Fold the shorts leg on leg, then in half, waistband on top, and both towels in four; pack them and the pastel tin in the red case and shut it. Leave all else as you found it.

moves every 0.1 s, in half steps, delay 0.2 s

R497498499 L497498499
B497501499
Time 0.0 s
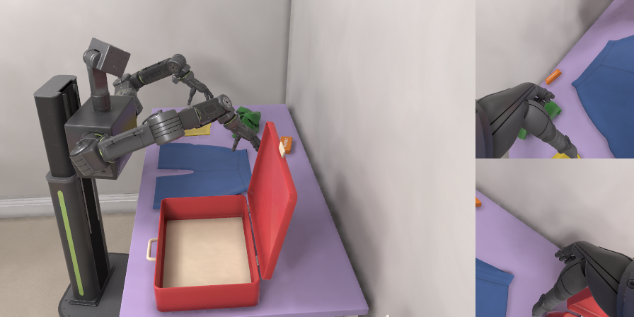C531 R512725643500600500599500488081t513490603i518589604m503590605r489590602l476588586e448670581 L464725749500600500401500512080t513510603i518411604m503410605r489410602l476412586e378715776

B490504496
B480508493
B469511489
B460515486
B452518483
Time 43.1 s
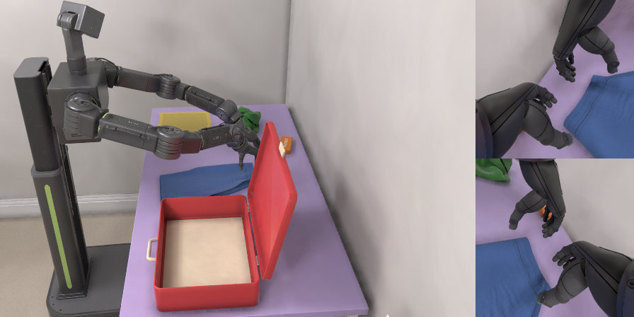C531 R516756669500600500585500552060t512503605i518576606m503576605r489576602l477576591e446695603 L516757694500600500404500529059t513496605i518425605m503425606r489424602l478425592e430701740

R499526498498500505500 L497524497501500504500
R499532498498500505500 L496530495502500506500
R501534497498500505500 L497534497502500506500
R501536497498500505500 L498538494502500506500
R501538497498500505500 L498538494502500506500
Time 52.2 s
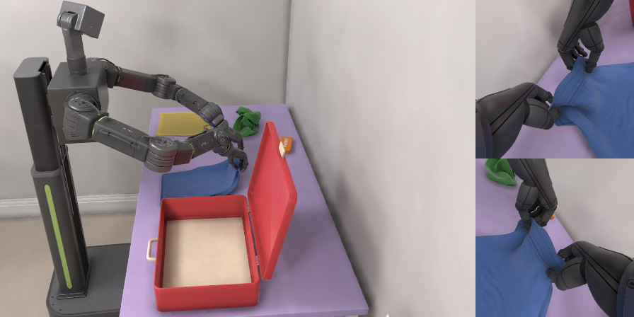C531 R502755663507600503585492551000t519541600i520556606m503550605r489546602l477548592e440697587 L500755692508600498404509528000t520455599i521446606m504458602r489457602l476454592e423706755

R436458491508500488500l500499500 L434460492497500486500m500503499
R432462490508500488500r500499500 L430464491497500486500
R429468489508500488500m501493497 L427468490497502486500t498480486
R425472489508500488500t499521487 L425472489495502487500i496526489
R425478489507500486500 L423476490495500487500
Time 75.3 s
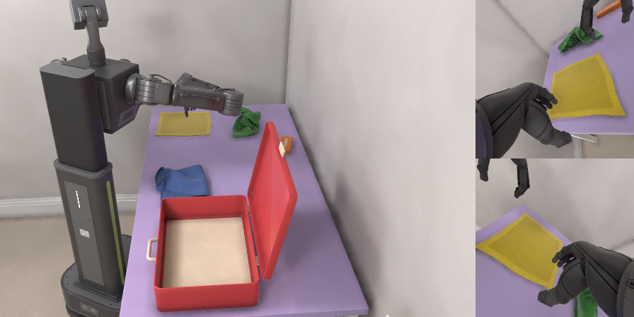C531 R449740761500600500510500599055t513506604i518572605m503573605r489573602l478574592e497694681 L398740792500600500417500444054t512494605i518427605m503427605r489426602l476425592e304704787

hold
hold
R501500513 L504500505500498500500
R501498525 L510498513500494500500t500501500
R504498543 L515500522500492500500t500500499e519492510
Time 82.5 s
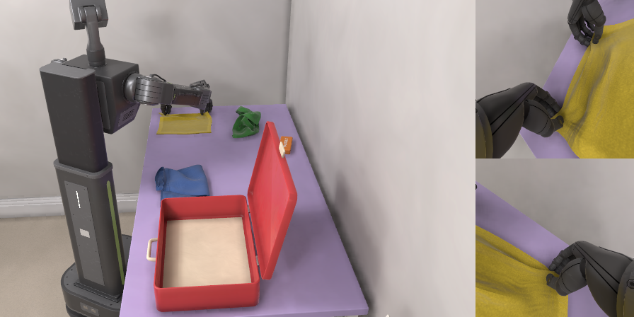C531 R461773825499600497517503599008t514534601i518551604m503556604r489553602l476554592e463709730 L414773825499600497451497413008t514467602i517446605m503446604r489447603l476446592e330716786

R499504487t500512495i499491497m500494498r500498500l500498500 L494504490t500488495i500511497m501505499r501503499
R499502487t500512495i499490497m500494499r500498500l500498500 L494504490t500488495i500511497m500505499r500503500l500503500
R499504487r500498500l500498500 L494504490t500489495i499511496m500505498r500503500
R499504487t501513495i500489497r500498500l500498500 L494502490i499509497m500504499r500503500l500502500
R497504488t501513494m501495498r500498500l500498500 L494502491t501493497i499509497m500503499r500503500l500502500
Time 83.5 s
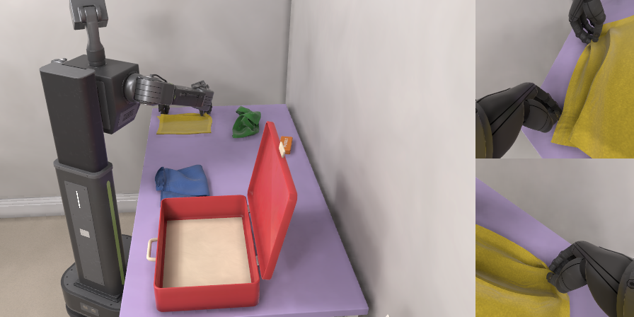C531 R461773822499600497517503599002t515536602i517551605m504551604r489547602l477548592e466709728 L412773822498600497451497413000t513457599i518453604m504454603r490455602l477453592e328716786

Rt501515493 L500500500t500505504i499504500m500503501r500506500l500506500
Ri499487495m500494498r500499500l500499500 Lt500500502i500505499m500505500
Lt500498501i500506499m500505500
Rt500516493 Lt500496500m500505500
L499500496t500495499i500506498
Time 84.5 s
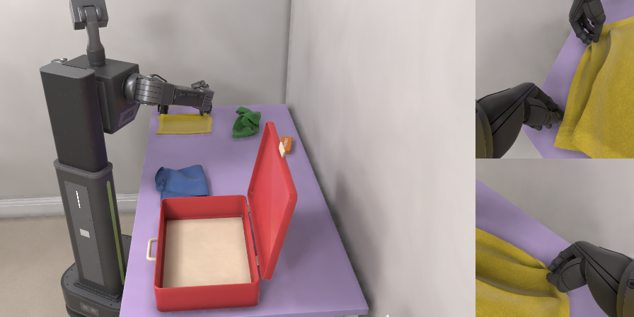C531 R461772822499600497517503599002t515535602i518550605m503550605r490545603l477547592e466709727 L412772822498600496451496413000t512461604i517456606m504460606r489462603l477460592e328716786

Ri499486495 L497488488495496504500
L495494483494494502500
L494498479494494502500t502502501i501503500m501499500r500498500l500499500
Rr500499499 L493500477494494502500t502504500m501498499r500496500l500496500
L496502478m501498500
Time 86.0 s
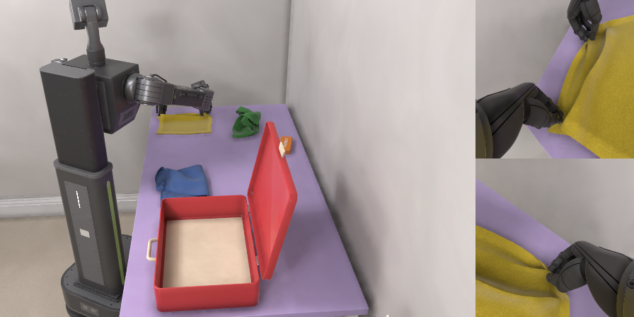C531 R461772822499600497517503599002t514535602i517550605m503550605r490544602l477546592e466709728 L411772817495599490457489410000t511463605i518459605m503461606r489461603l476459592e328717785

Lt505475488
L499500498t505475488
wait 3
Lt505476488
L501500502t504484493i499508496m500504497r500497500l500497500
L500500504t502493497i499504498m500502498
L500500506t502508500i500495500m500493499r500492500l500493500
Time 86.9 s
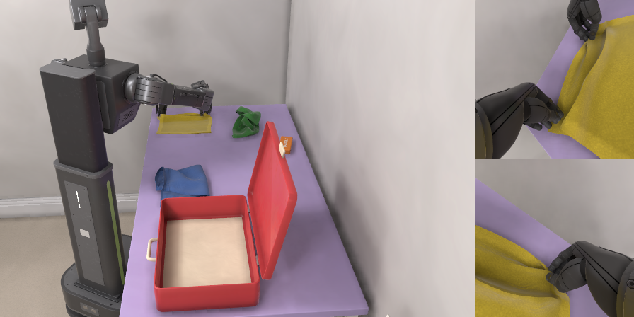C531 R461772822499600497517503599002t514535602i517550605m503550605r490544602l477546592e466709728 L411772817495599490457489410000t511459604i518459605m503460606r489461602l477460592e328717785

L500500506t502505501i500498501m500498500r500497500l500497500
L500500506t502509501i500494500m500493500r500494500l500494500
L500502506t501506501i499497500m501495500r500498500l500497500
L500502506t501509500i499488500m500489500r500493500l500494500
L500502506t500503500i499494500m501494500r500498500l500498500
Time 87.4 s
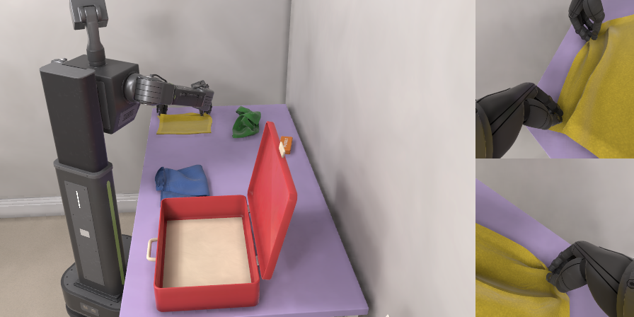C531 R461772822499600497517503599002t514535602i517550605m503550605r490544602l477546592e466709728 L411772818496599490457489410000t512466605i518455605m503454605r489454602l477452592e329717785

L500500506t500508500i499489499m501490500r500494500l500494500
L500500506t500505500l500496500
L500500506t500509500i500486499m501488500r500492500l500493500
Lt500505500i501490500m500491501r500495500
L500502504t500509500i501487500m500488500r500491500l500491500
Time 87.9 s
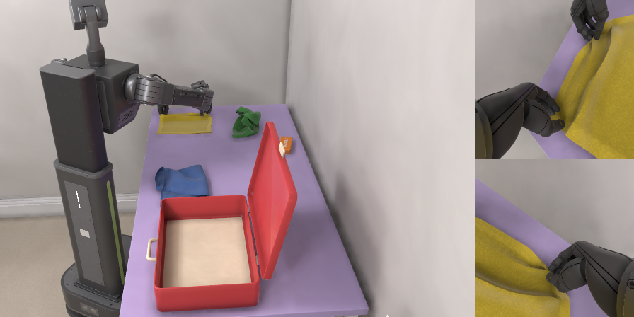C531 R461772822499600497517503599002t514535602i517550605m503550605r490544602l477546592e466709728 L411772820496599490457489410020t512475604i517443603m504442604r489446602l477445592e329716786

L500502506t500506500m499491501r500494500
L500502506t500509500i500488500m499488500r500491500l500491500
L500500506t501505500i500492501m499491501r500495500l500495500
L500502506t501507500i500490501m500490501r500494500l501494500
L500502506i500493501r500496500
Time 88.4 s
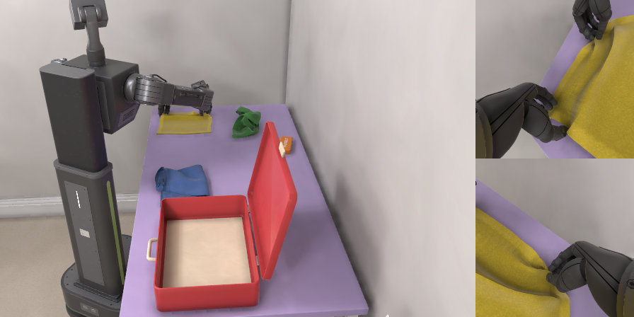C531 R461772822499600497517503599002t514535602i517550605m503550605r490544602l477546592e466709728 L411772821496599491457490410044t512486604i517428604m504429604r489434602l476433592e330716786

L498502507t500506500i500493500m500492501r500495500l500495500
L498502507i500495500m499495501
Li500497500
Li500500501m499499501
Li500501501m500500501
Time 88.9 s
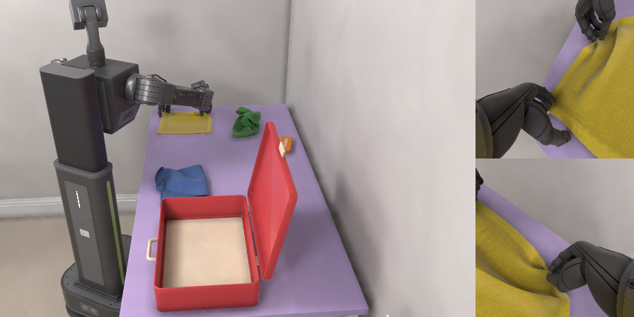C531 R461772822499600497517503599002t514535602i517550605m503550605r490544602l477546592e466709728 L411772823496599491457490410058t513493604i517422605m503423605r489429602l477426592e330716786

Li500502500m500501501
Li501503500m500502501
Li501504500m500503501
Li500504500
Li500504500m500504500
Lm500504500
Li500503500m500504500
Lm499504500
L499502498t500501500i500501500m499502500r500498500l500499500
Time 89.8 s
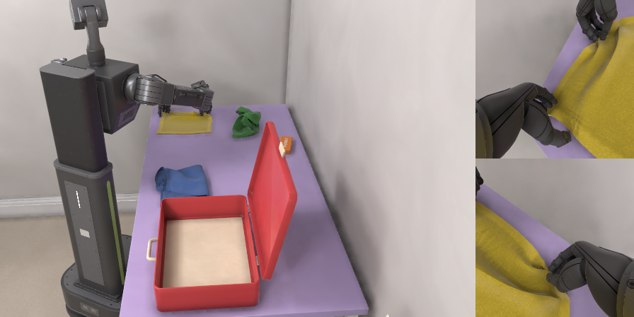C531 R461772822499600497517503599002t514535602i517550605m503550605r490544602l477546592e466709728 L412772823496600491457490410052t513493604i518429605m503428605r489428602l477426592e330716786

L499498498500498500500
L499494498502498499500r500499500
L502490499504496499500i499500501m500500501
L504486500506496498500t500499500i499501501m501501501r500501500l500501500
L508486503506494498500i499500500
L510490504507494497500t500498500i500499499m500501499r500504500l500503500
L514494507507492497500t500492500i501502500m500502499r500507500l500506500
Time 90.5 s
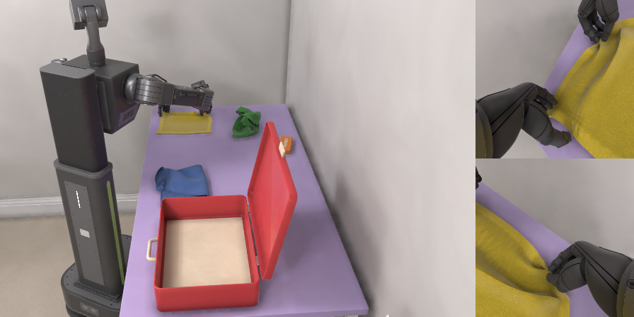C531 R461772822499600497517503599002t514535603i517550605m503550605r490544602l477546592e466709727 L412770823497600493459492409052t513494604i517429606m503429606r489427602l477426592e330716786

L518496508507492497500t500498500i501502500r500502500l500501500
L518498508507492497500l500499500
L516500507507492497500
L512504504506494498500t500501500
L508510503506496498500
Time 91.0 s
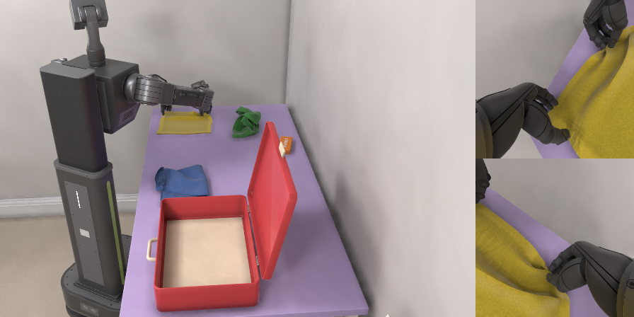C531 R461772822499600497517503599002t514535603i517550605m503550605r490544602l477546592e466709727 L415769825499600498464497407046t513490604i518431605m503431605r489431602l477429592e334716785

L504514500504496499500
L502512499
L502508499502498499500
hold
hold
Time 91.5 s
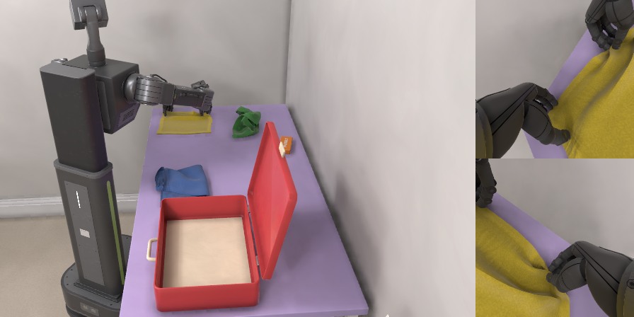C531 R461772822499600497517503599002t514535603i517550605m503550605r490544602l477546592e466709727 L417771826500600500466500406047t513491604i518431605m503431605r489431602l477429592e335718784

L499500498
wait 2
L499502498
hold
L499504498
L499504498
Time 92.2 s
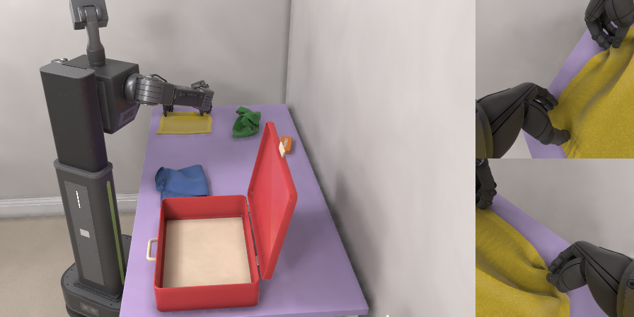C531 R461772822499600497517503599002t514535603i517550605m503550605r490544602l477546592e466709727 L417772826500600501467501406047t513491604i518431605m503431605r489431602l477429592e335718784

L499504498
L499504498m500499500
hold
L499506498t500498500i500502500m500501500r500502500
Lt500493500i500503500r500506500l500506500
L499504496t501484498i499508499m500504500
Rm501494498 L498504494t502475495i499513498m500506499
L497506493t502476494i500513498m500508499r500504500l500504500
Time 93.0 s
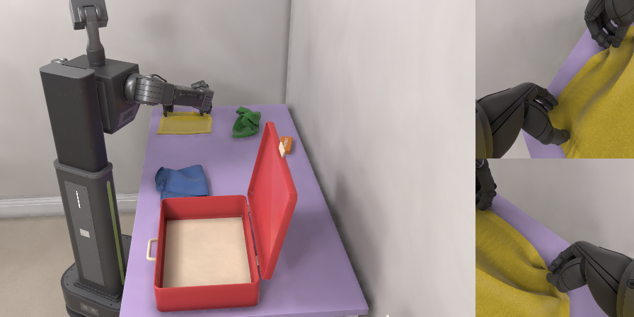C531 R461772822499600497517503599002t514535602i517550605m503550605r490544602l477546592e466709728 L417772826500600501467501406040t512486604i518434605m503432605r489435602l477434592e336718784

L497504493t502483495i500511498m500509499r500506500l500506500
L497504493i500508499m500508500r500507500l500507500
Rt501518492 L497504493t500496500i500507499m500506500r500507500l500507500
L497504493m500505500r500505500
Rl500499500 L494504491t500494499i500507499m500505500r500504500l500504500
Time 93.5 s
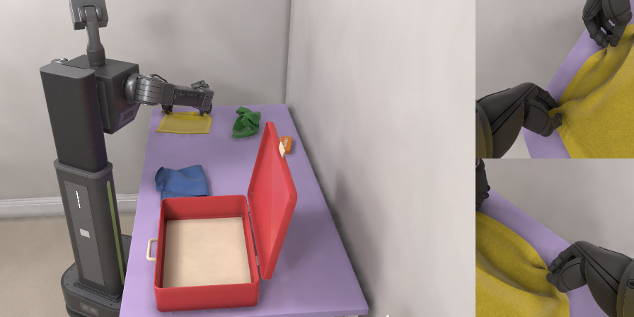C531 R461772822499600497517503599002t515535603i517550605m504549605r490544602l477546592e466709728 L416773825500600501467501406005t515464600i517447604m503444604r489444602l476442592e335718784

Ri499485495r500499500 Lt500493498i500508499m500505500r500504500l500504499
Rm500493497 L495506493t500491496i500510497m500505499r500504500
L497506493t500490496m500505499l500503500
Rt501519491i500485494r500499500 L496506491i499511497m500505499r500503500l500502500
L496506491t500489496
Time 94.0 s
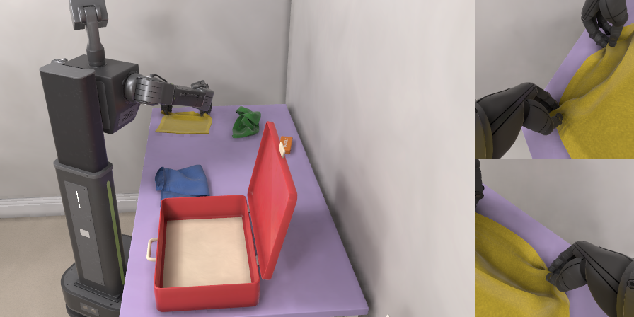C531 R461772822499600497517503599002t514535603i516550606m504549605r490543602l476545592e466709728 L416773824500600501467502406003t515463601i518448604m503447604r489449603l476448591e334719784

Lt500489495m501506498l501502500
L495506493t501488494i500512496r500502499
Li500513496l500502500
hold
hold
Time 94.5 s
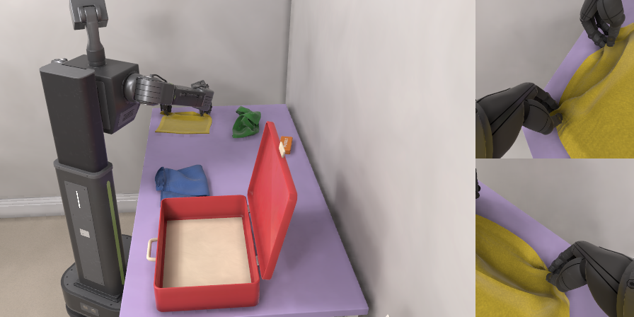C531 R461772822499600497517503599002t514535603i517549606m503549605r490543602l476545592e466709728 L416773823501600502467502406002t515463601i517448605m504448604r489452602l477451592e334719784

Lt500487494m500506498r500502500
hold
hold
Ll500501500
L499506496
hold
Lm500506498
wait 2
R501496497502500499500 L497498497501502502500t501486494i500513495
R500488496504498499500 L498492494503504501500
R500478494507498497500 L498484494504506499500
R499470492510496498500 L499476492506506498500m500506498r500501500
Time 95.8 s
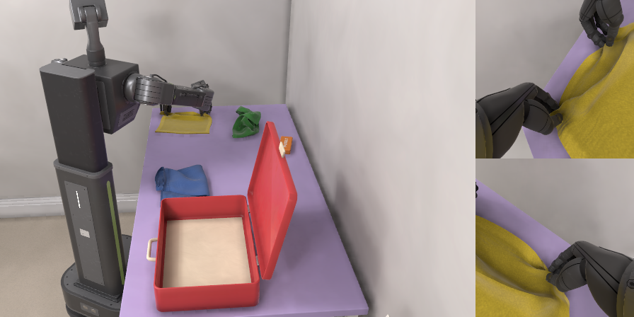C531 R461772822499600498516502599002t514535603i517549606m504549605r490543602l476545592e467709727 L416772823500600502466502406002t515463601i518448605m503449605r489453602l476452592e333719784

R498464490510496498500 L498470490507506497500
R499462486510496498500 L497468488507506497500l500501500
R499460481512496497500 L499466486507508497500i499514495
R500458478513496499500 L499466481507510497500
R500458474513496499500 L499464477509510496500t500485493
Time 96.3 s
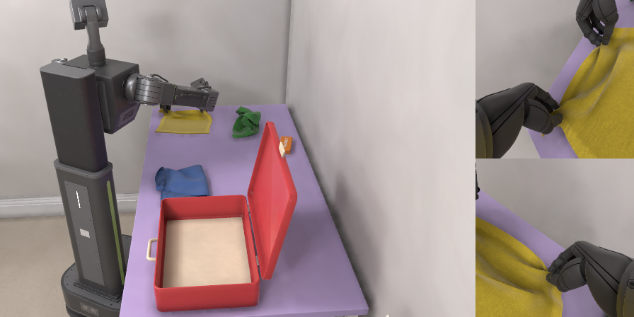C531 R461765820501600505514495599002t514535603i516549606m504549605r490543602l476545592e473708722 L415767821502600506462507408002t515463602i517448605m503450605r489454602l476453592e330718785

R498458468514496499500 L497464471509510494500r500501500
R499460464514494499500 L498466467509510494500m501506497
R499462460514494499500 L498468462510510494500
R499464455514494499500 L498470458511510496500
R500468451514494499500 L499474455511510496500e486496501
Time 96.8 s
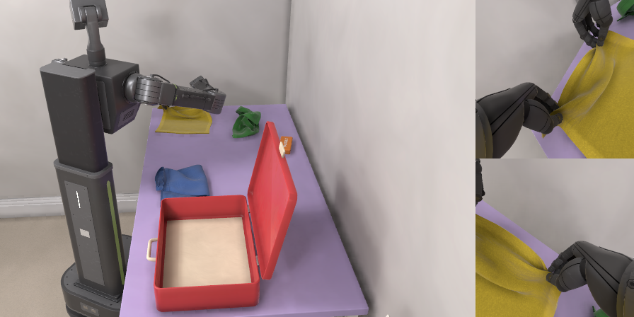C531 R461757815502599515511485598001t514535603i516549606m504549605r490543602l476545592e480707714 L415760816506599512456514411001t515463602i517448605m504450605r489455602l476453592e326717785

R499474449514494499500 L499478453509510494500m500506498
R501478448515494500500 L498482451509512494500
R501484448515494500500e527500444 L497486449509512494500
R500488446515496500500e525500443 L497488449509510494500
R499494449514496499500l500499500 L498494451509510494500
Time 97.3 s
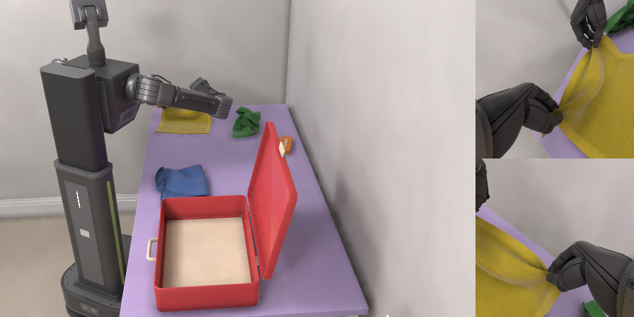C531 R461752805502597526507474596001t514535603i516549606m504549605r490543602l476545592e487708702 L416756807511598519450522416001t515463602i517448605m504450605r489455602l476453592e323717785

R499498449513496499500 L497496454509510494500
R499502453513494499500 L498500456507510495500
R500506457513496499500 L497504460507508495500
R500508461511496500500 L498506462507508495500
R499510466511496500500 L498506467505506496500
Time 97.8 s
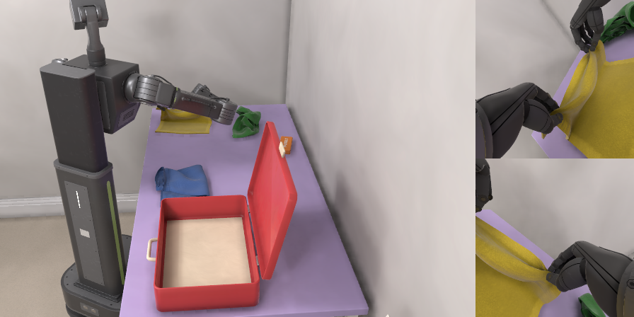C531 R462751796502594535503465594001t514536603i516550606m504549605r490543602l476544592e491709690 L416755798516596523445528421001t515463602i517448605m504450605r489455602l476453592e320720783

R499510470509496501500 L497508471505506496500
R498510473506498500500 L497508475505506496500
R497506482504498500500
R498502490 L498502490
hold
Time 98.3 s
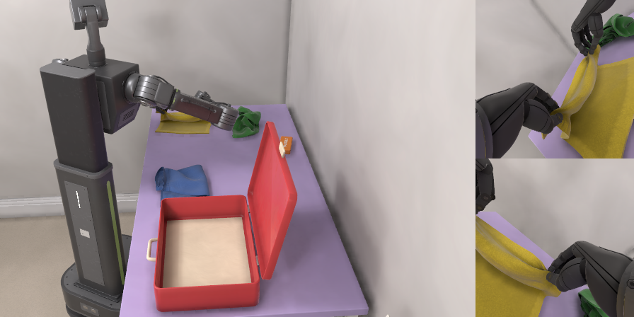C531 R461753790501592540502460592001t514536603i516550606m504549605r490543602l476544592e491711683 L415756793519595526443533425001t515463602i517448605m504450605r489455602l476453592e319722781

L499500498
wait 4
R498500501
hold
hold
hold
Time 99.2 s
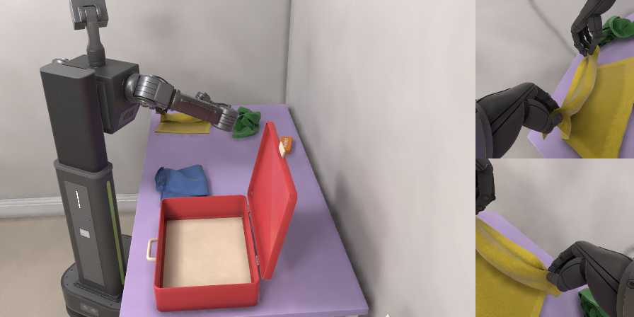C531 R462754790500591541501459591001t514536603i516550606m504549605r490543602l476544592e491711683 L416757792520594526443533425001t515463602i517448605m504450605r489455602l476453592e319722781

R501502491502500499500 L498502494
R500508485504498499500 L496508491501500497500
R501516476506498500500 L494514485503500497500
R502522471508498499500 L492518484505500496500
R503528469508498499500 L492524484505500496500e493510492
R503532471510498498500 L492528484505500496500
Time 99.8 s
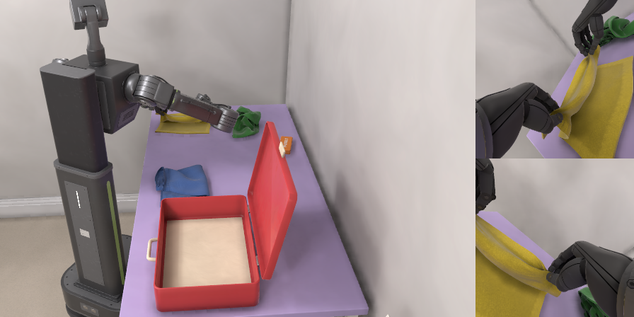C531 R462755788500591542501458591001t514536603i516550606m504549605r490543602l476544592e491712679 L415758791521594527443534425001t515463602i517448605m504450605r489455602l476453592e318724780

R503538475 L493532488
R503540480504498500500 L494532490
R500542485 L494532491
R499540487 L497530493
R499536492 L498526494
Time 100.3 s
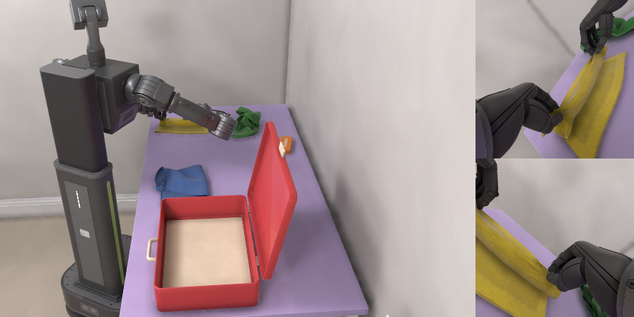C531 R463762783500588547499453588001t514536603i516550606m504549605r490543602l476544592e489717673 L414764789522593529444537426001t515463602i517448605m504450605r489455602l476453592e317727778

R500528494 L499520496
L499512498
R499508498
hold
L497500499
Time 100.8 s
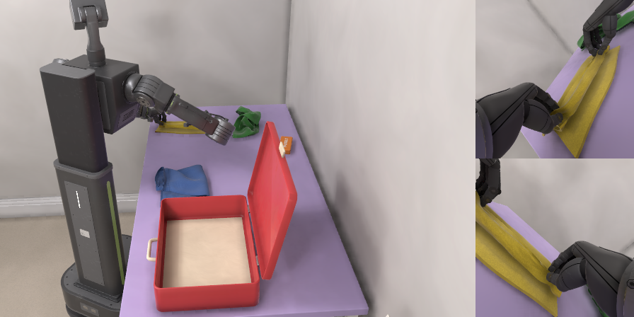C531 R463769782500588547499453588001t514536603i516550606m504549605r490543602l476544592e487720672 L414769788522593529444537426001t515463601i517448605m504450605r489455602l476453592e317728776

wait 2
Rt501516493i500486495r500501500l500501500 Lt500488495i500513496l500499500
Rt500506498i501493497m500498499r499505501l500505500 Lt499498499i500507498m500501499r500496500l500496500
Rt499494501i501500499m500502500r500508500l499508500 Lt497509502i501500499m500497500r500493500l500493500
Rt498490502i501503499m500504500r500507500l501507500 Lt497513503i501498500m500496500r501493499l500493500
Rt497489502m500504500r500506500l500506500 Lt497513503i501497500m500496500r500494500l500494500
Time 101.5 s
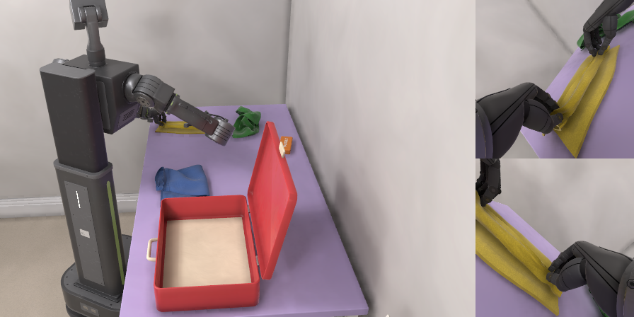C531 R463769782500588547499453588002t515536603i517550606m503550605r489546602l476547592e487720672 L414769788523593529444537426003t515464602i517448606m504449605r489453602l476451592e317728776

Rt498492501i500503500m500502500l501504500 Lr500496500
Rt499497500 Lt499503500i500499500m500499500
Lt500502500
Rt500499500i500501500m500501500r500502500l500502500 Lt500503500i500499500m500499500r500498500l501498500
R497498497497500499500 L497498499
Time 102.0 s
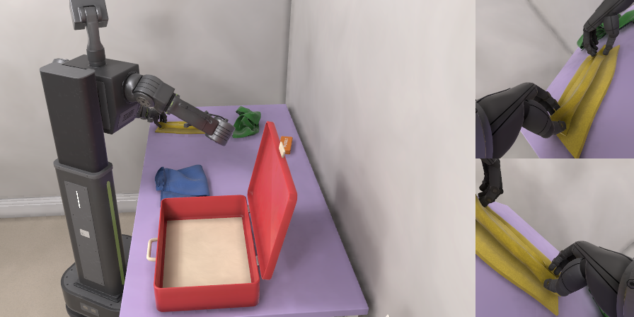C531 R463769782500588547499453588016t512525604i518554605m503554605r489554602l477555592e487720672 L414769788522593529444537426019t513476604i518445605m504445605r489445602l477443592e317728776

R499496496496500500500t500497500i500503500m500503500r500504500l500504500 L497498497498500501500t500506500i500497500m500497500r500497500l500496500
R498496494494500500500m500503500 L496496495
R497496493492500501500t500495500i500505500m500505500r500505500l500505500 L495496493497500503500t499508500i500495500m500495500r500495500l500495500
R499494492491500499500 L495494493495500504500t499507500
R499494492489500500500t500496500i500504500m500504500r500504500l500504500 L493494494493500505500t500508500i500495500m500495500r500495500l500496500
R499492492489500500500t500495500i500504500m500504500r500504500l500504500 L493494492493502505500t500508500i500495500m500496500r500496500l500496500
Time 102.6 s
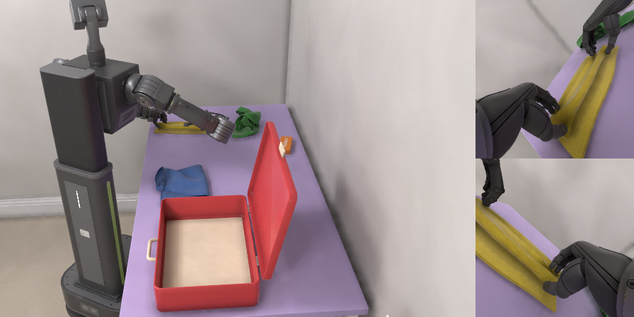C531 R463769781500590543499457590026t512520604i518559605m503559605r489560602l477561592e488718673 L413769787521594528443535426031t512483604i518440605m504440605r489439602l477437592e317728776

R499494492487500501500i500504500m500504500r500504500l500504500 L493496492493502505500t500508500i500495500m500495500r500496500l500495500
R499492492487500501500t501494500i500506500m500506500r500505500l500506500 L493496492493500505500t500508500i500495500m500495500r500495500l500495500
R498494490487500499500t501496500i500504500m500504500l500504500 L494494491495500504500t500507499i500495500m500495500r500495500l500495500
R498494490488500498500t500494500i500506500m500506500r500506500l500505500 L494494491495500504500t500507499i500495500m500495500r500495500
R498494490489500500500t500496500i500503500m500503500r500504500 L494494491495500504500t500506499i500495500m500495500r500495500l500495500
